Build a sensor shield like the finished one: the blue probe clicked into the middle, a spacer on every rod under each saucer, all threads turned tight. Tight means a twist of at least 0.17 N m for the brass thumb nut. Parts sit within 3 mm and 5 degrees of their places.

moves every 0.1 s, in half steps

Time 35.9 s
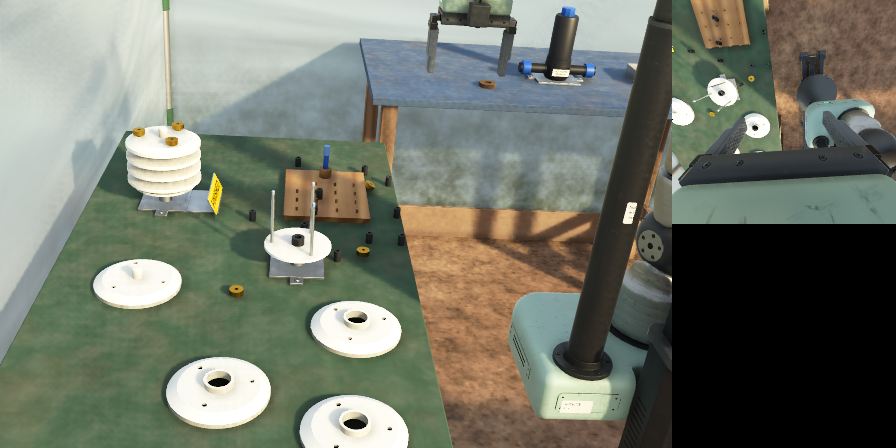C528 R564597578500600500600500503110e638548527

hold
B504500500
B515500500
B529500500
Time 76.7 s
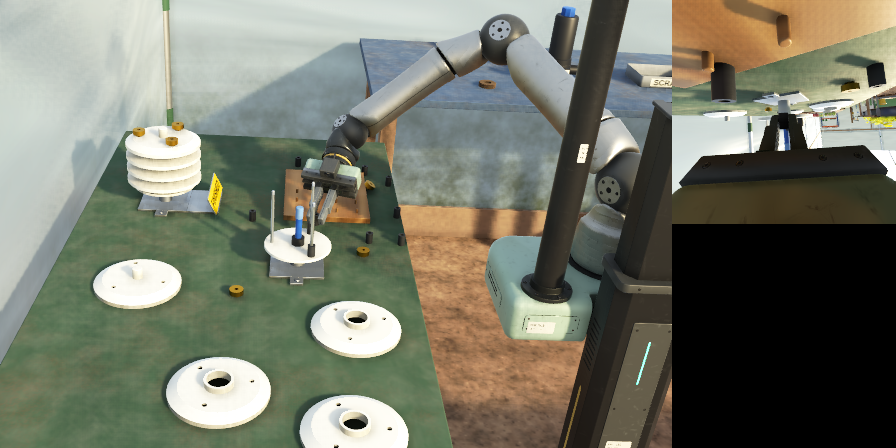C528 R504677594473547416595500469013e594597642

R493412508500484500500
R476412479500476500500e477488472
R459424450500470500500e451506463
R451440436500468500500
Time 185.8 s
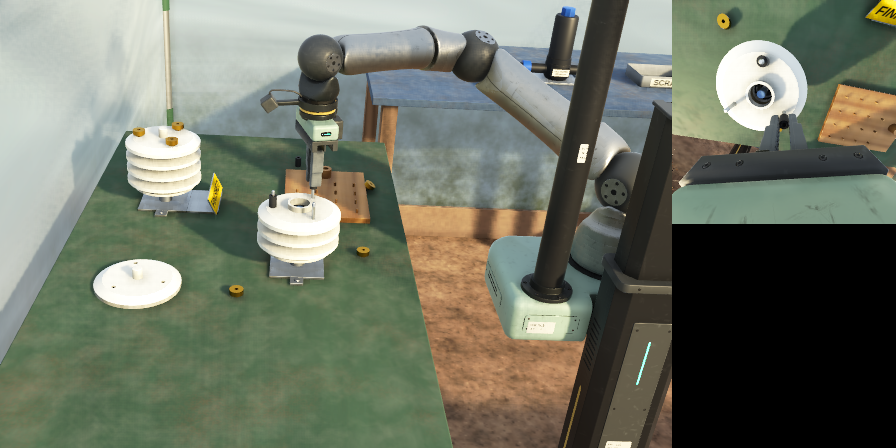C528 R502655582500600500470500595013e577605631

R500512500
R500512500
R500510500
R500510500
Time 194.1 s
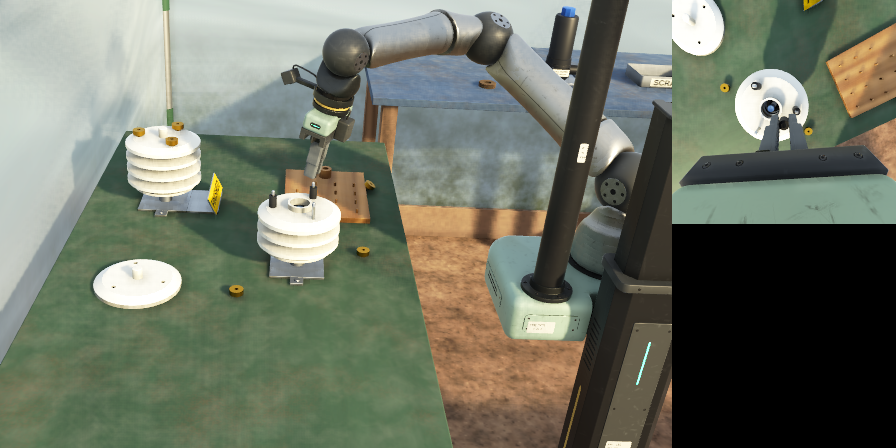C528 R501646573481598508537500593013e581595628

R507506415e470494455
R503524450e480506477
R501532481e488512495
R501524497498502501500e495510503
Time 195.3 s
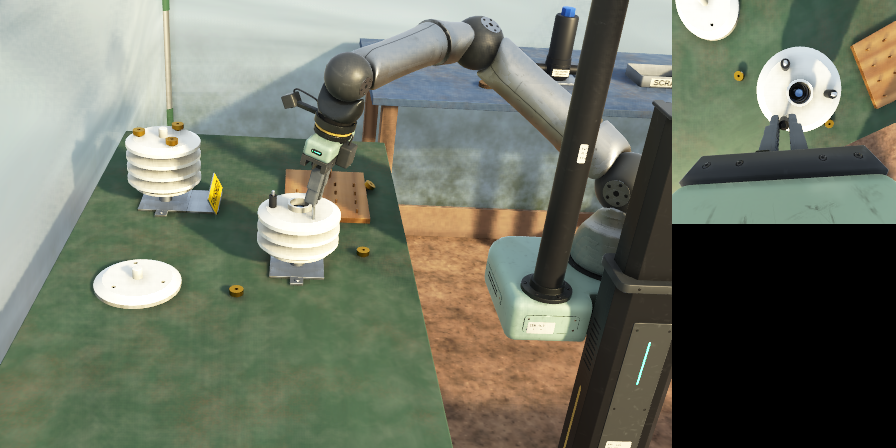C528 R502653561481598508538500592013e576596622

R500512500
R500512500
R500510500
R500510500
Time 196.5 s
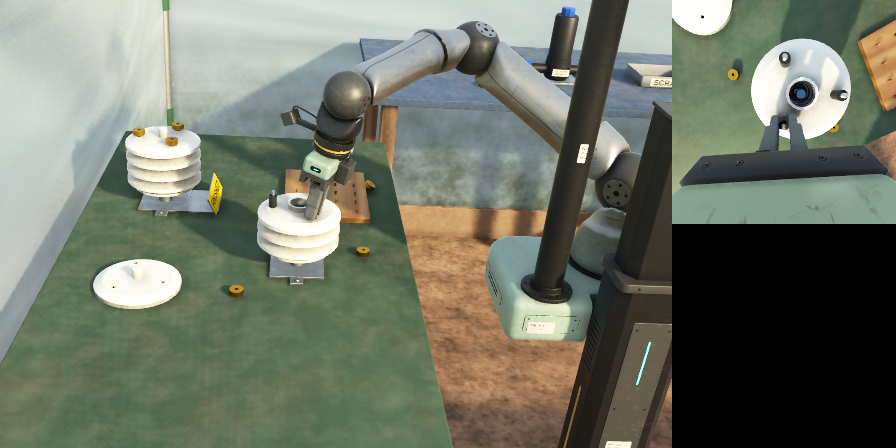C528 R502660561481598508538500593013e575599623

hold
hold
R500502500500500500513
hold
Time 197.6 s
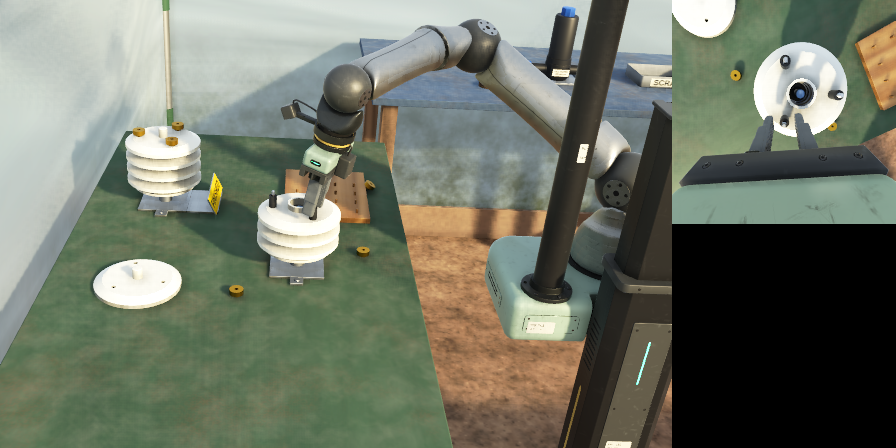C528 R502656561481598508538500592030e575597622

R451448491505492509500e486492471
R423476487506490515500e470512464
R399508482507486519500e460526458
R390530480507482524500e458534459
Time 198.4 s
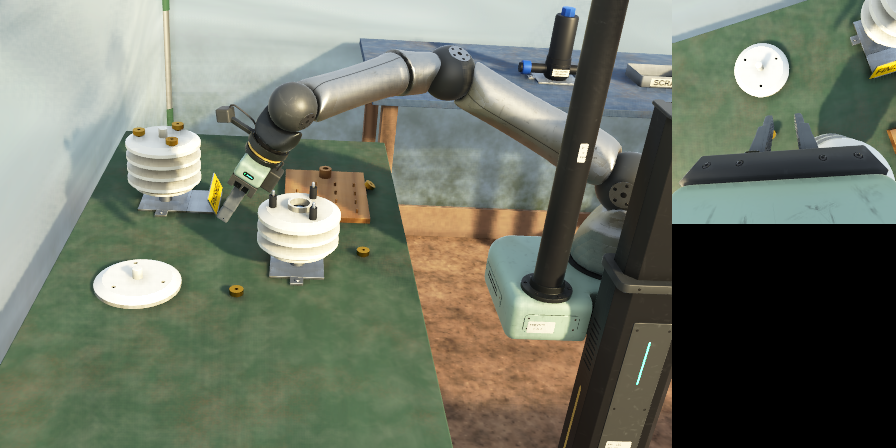C528 R462659554451587508517500599030e561608606

R392542481504482528500e467556463
R391544479503482529500e467560459
R396542479502482527500e469564453
R407540482500484521500
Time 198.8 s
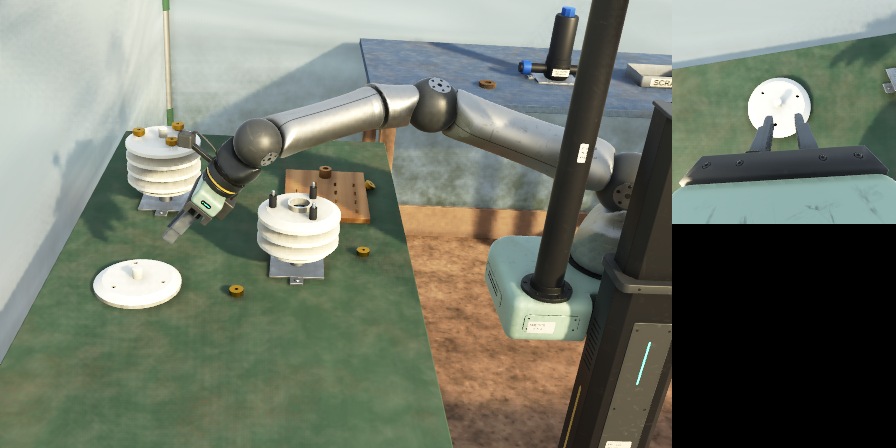C528 R439668550435576502503500600030e553621597

R420536486498488517500
R446532490499492514500
R471528494
R489516497
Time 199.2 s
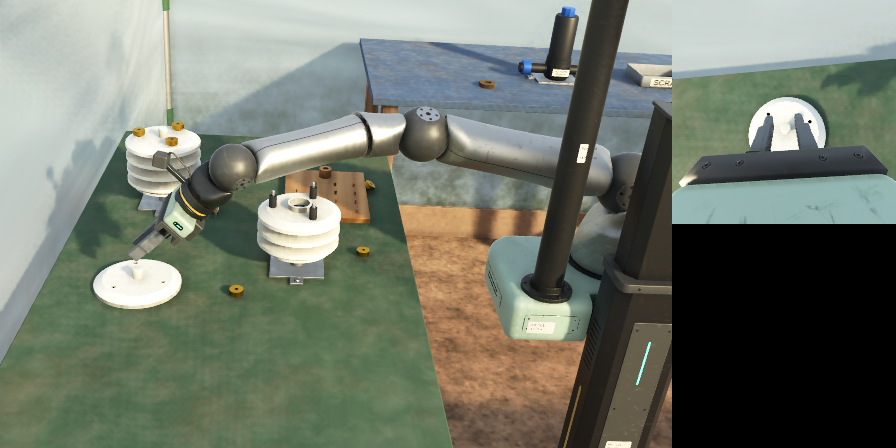C528 R427675547429570498497500600030e550631588

R497508499
hold
hold
hold
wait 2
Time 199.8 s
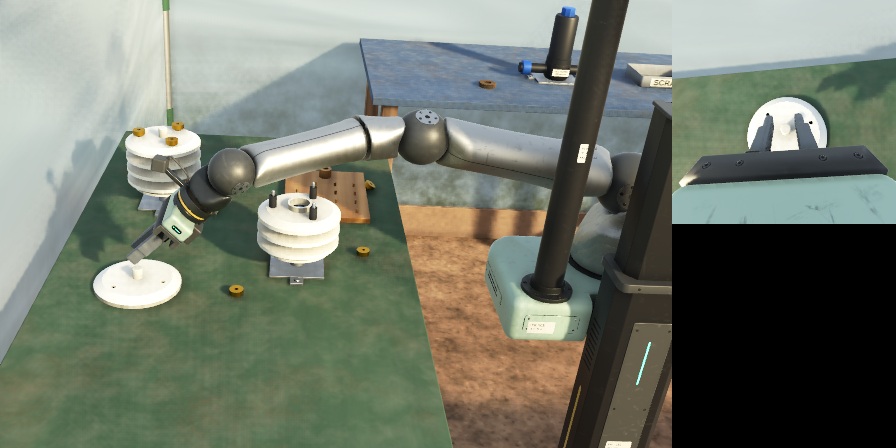C528 R426676547428570498497500600030e550631587

R500512500
R501524502
R501532502
R503534501
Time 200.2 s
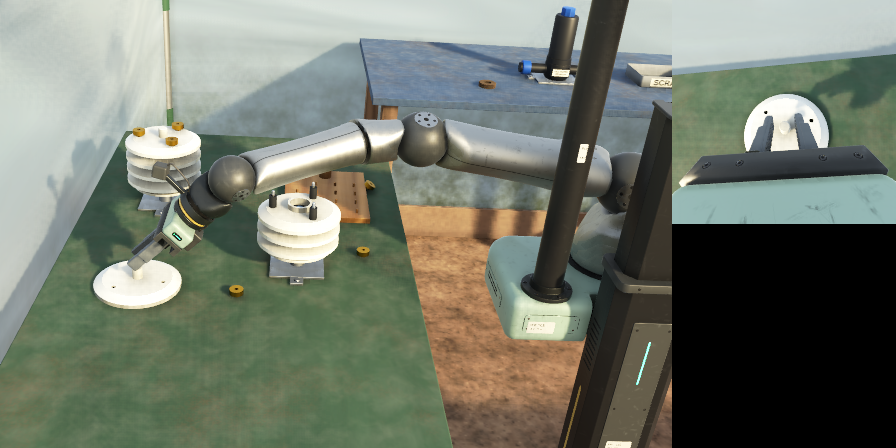C528 R426681548428570498497500600030e550633588

R502530499
R500518500
R500508500
hold
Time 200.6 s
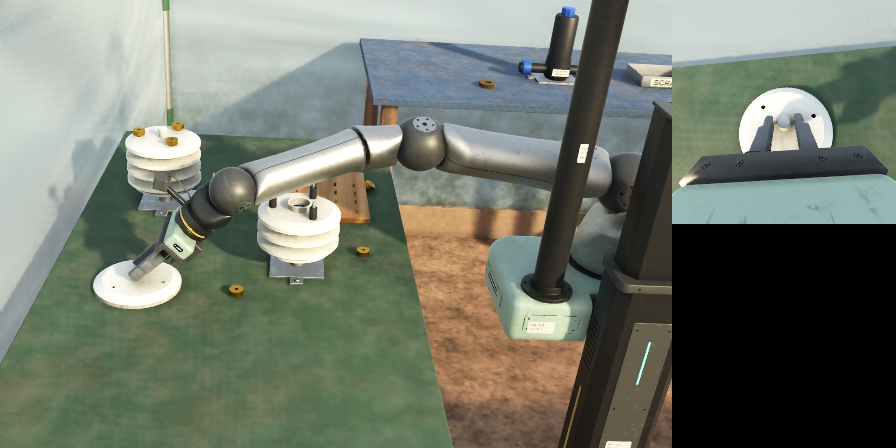C528 R426685548428570498497500600030e550635588

hold
hold
R500500500500500500470
hold
hold
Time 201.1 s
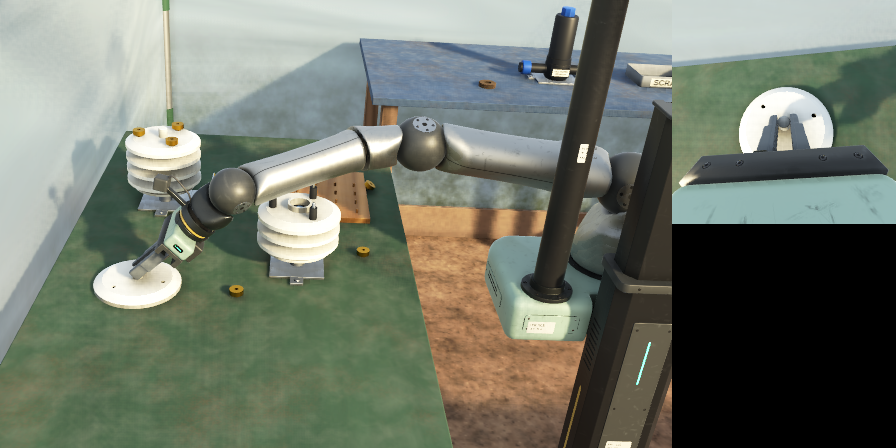C528 R426685548428570498497500600016e550635588

hold
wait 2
R500478500e502496503
R500452500e501486502
R500424500
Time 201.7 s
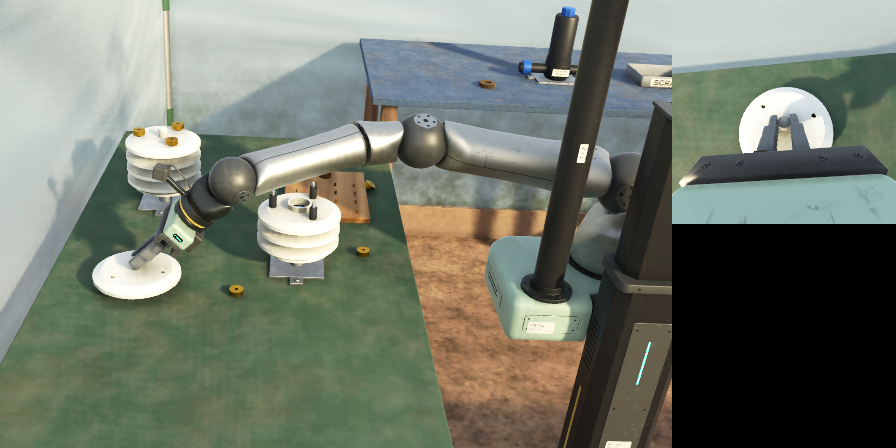C528 R427678548428570498497500600016e550633588

R504406502
R523398508500508500500
R547400517500520500500e522426534
R571416526500526500500e530422552
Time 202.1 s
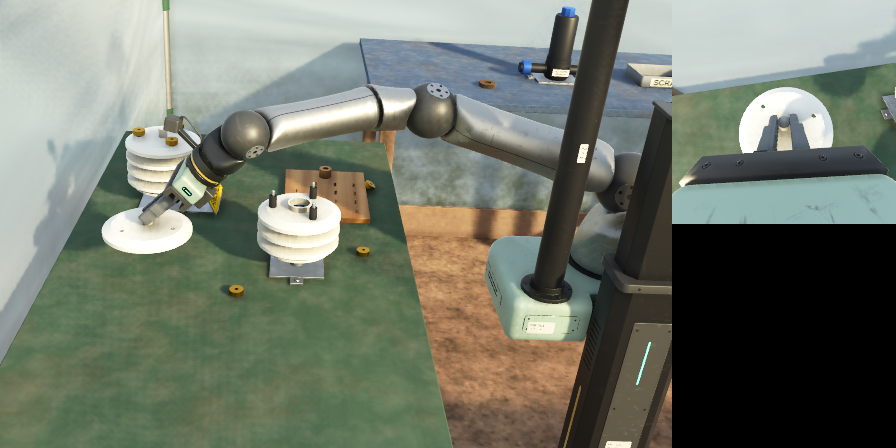C528 R432659549428570503504500600016e553620592

R588436532500530500500e538422559
R600454537500534500500
R604462537500536500500
R607464538499536498500e546432536
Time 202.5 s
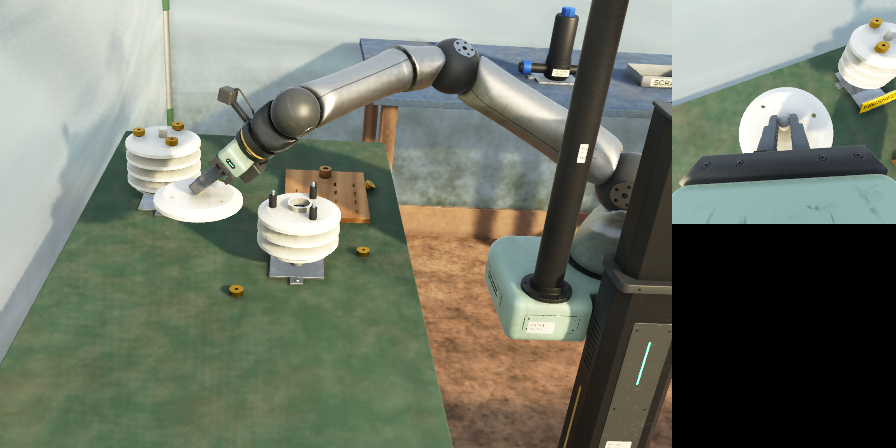C528 R455646558431569523531500595016e562602603

R608466539501536497500e546440529
R608468539501536497500e548442523
R608470539499536498500e549442520
R608476539499534498500e550446519
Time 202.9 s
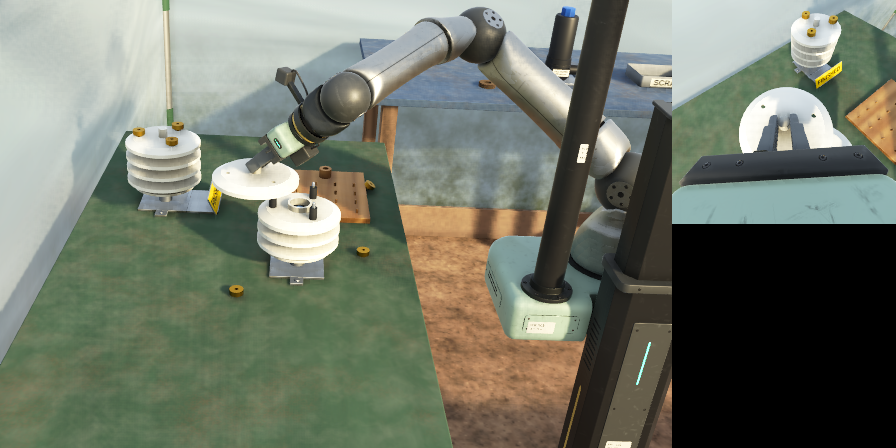C528 R476640565438569537552500585016e573589609

R605492539500532500500e548456519
R584522530500524500500e531476517
R556546521501516497500e510496513
R527552510501510497500e494510506
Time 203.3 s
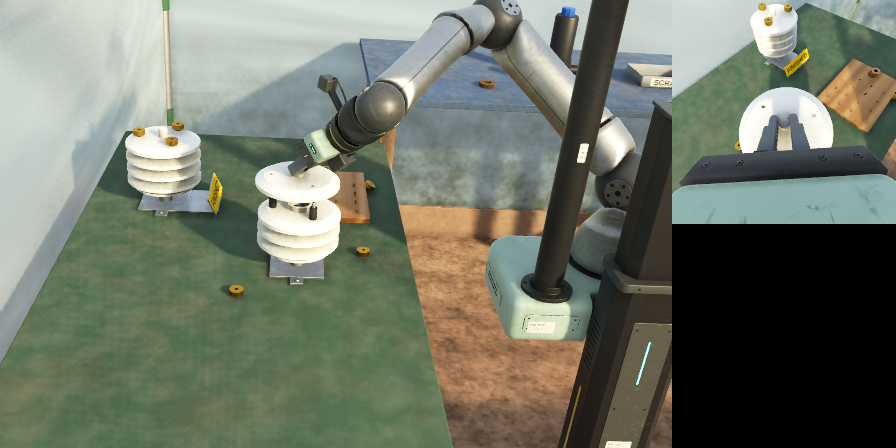C528 R495645572447569549567500574016e580583613

R510544501e488514503
R502524499
R500508500
hold
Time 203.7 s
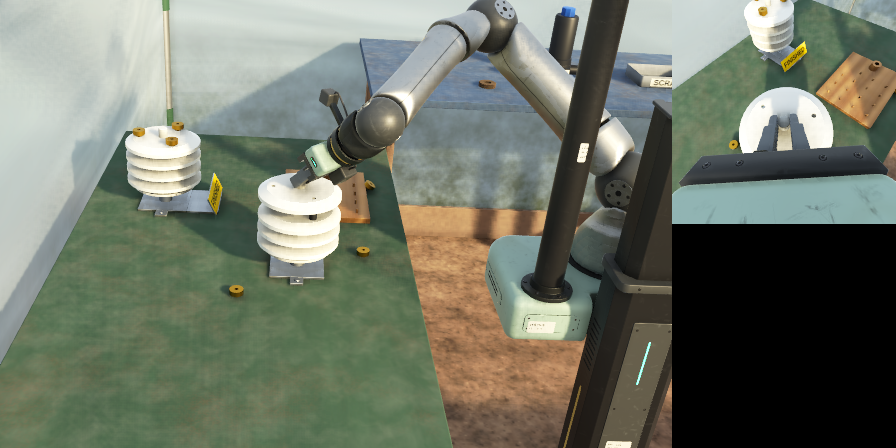C528 R496649572447569549568500573016e578585613

hold
hold
R500504500
R500508500
R499510498
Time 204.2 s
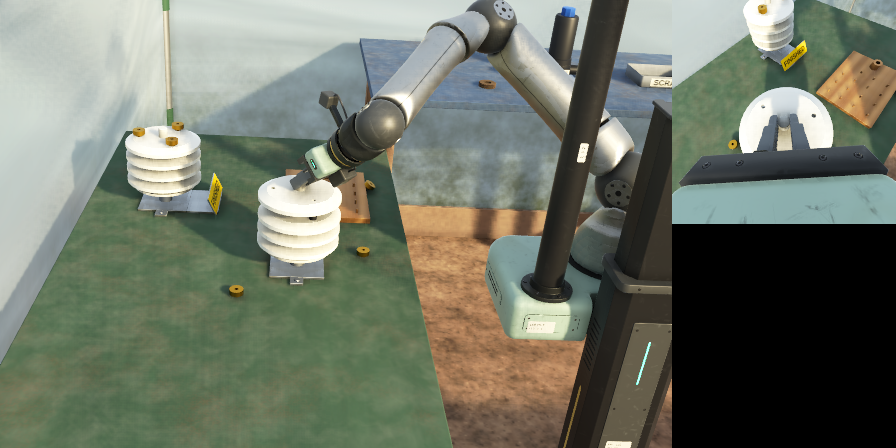C528 R496650572447569549568500573016e578585613

R499510498
R500510500
R500510500
R500508500
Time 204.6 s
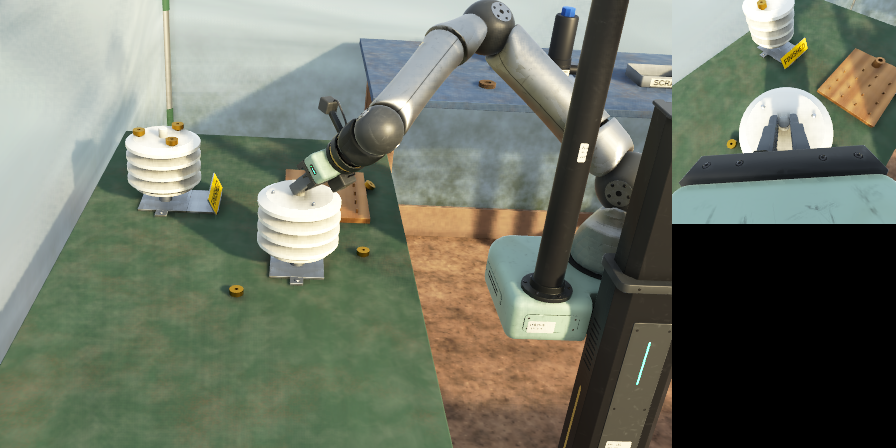C528 R496653572447569549568500573016e577586613

hold
hold
R500500500500500500513
hold
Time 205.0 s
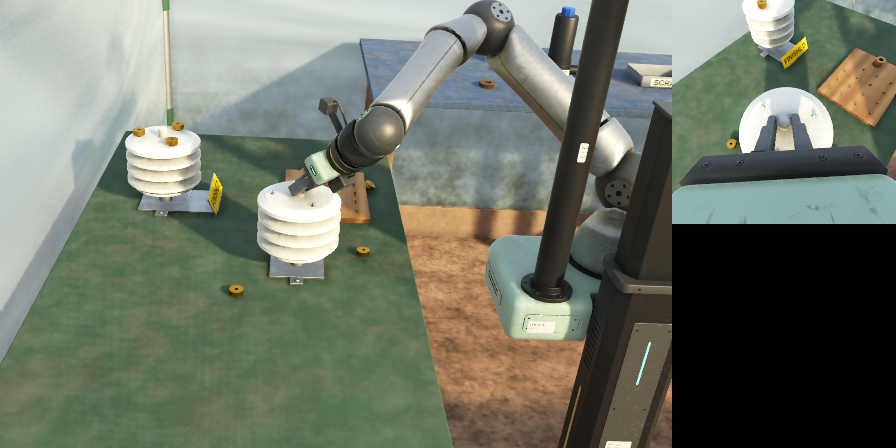C528 R496653572447569549568500573021e577586613

hold
hold
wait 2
R500480500500500500506
R497460499499498498500
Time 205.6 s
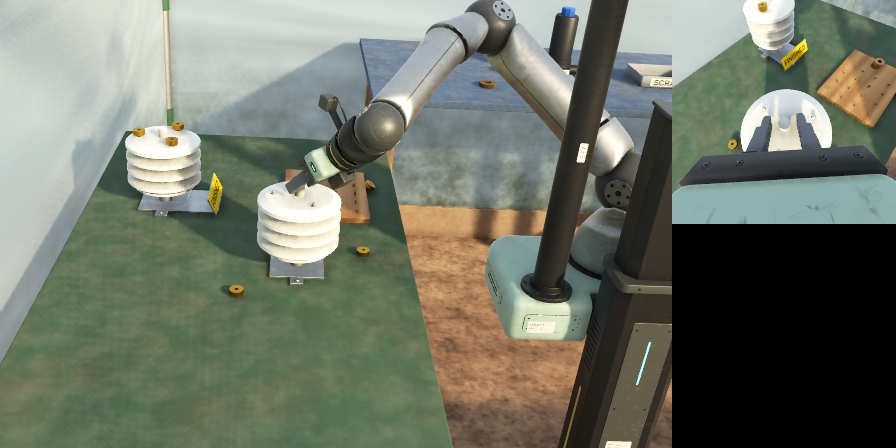C528 R495650572447569549568500573035e578586613

R488450486494490494500e512492505
R474456471488480486500e501506509
R458486451481468474500e478530506
R444518435477456465500e453558499
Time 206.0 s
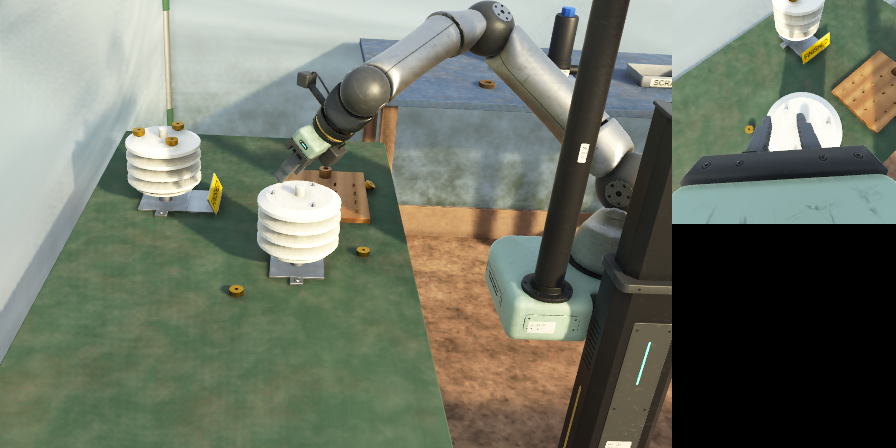C528 R489644564451582531553500585035e577587614

R441542433479450459500e437576488
R445550437482448457500e432584470
R450558441486448455500e430584446
R455566445490448455500e430586423
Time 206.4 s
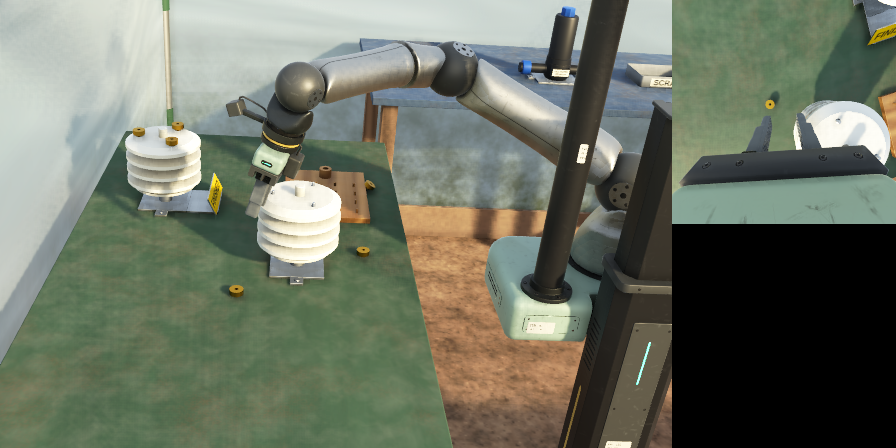C528 R478654552471596507521500598035e563605607

R461576453496450456500e436584401
R469584462500456461500e448580385
R481586479501470474500
R492582493501486490500
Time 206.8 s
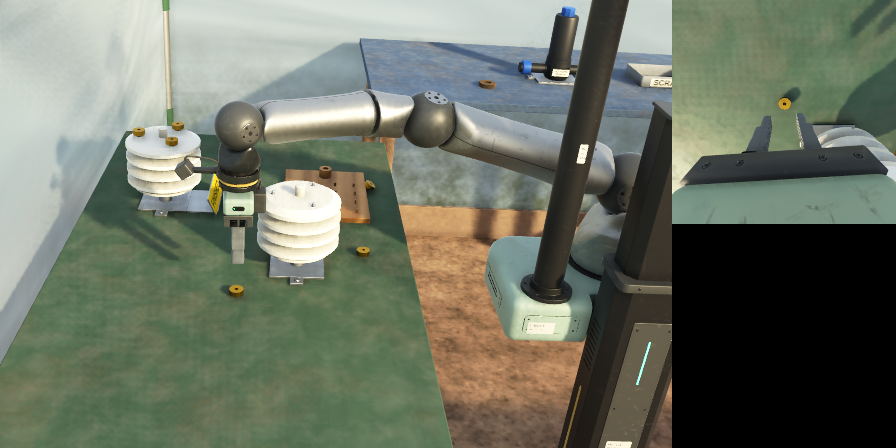C528 R471674543500600500488500599035e551622586

R497562502
R498542501
R500522500
R499510503
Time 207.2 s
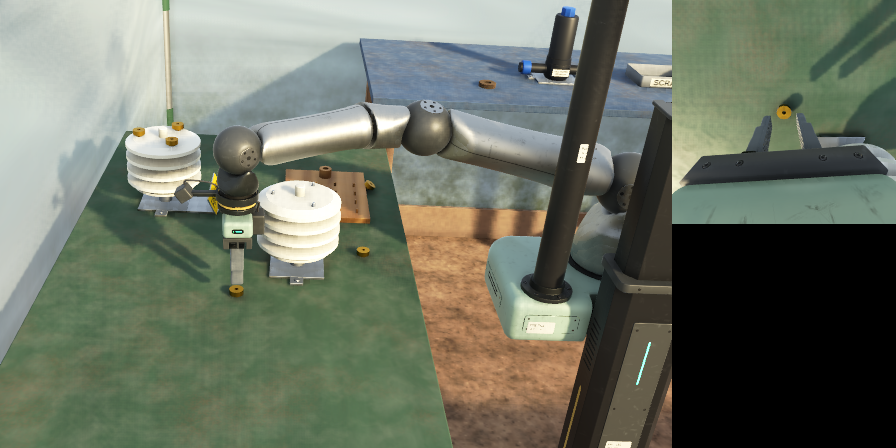C528 R471682543500600500488500599035e551626586

hold
R500500500
hold
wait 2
R500510500
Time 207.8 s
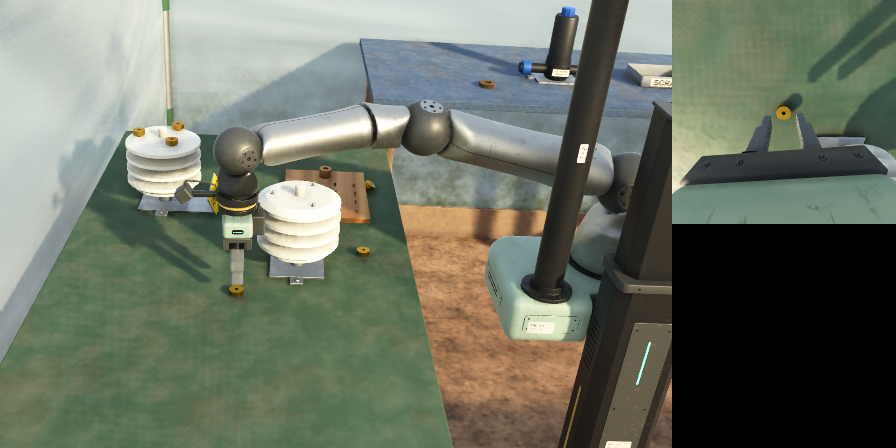C528 R471683543499600500488500599035e551626587

R499522498
R499532498e497522502
R501534497
R500528500
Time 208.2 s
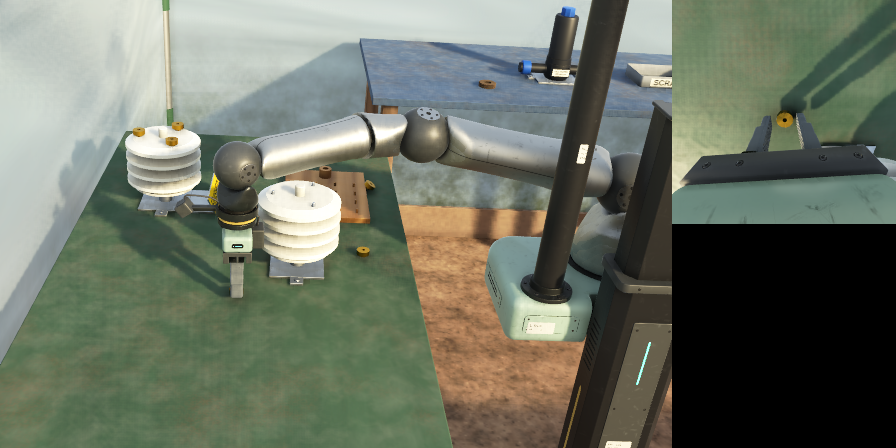C528 R471689543500600500488500599035e550630587

R500518500
R500510500
hold
hold
hold
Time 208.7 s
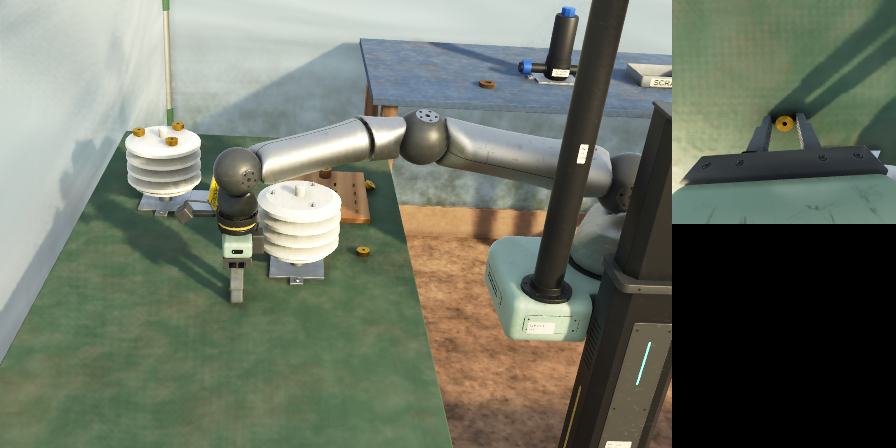C528 R471691543499600500488500599035e550631587

R500500500499500498465
hold
R500500500
hold
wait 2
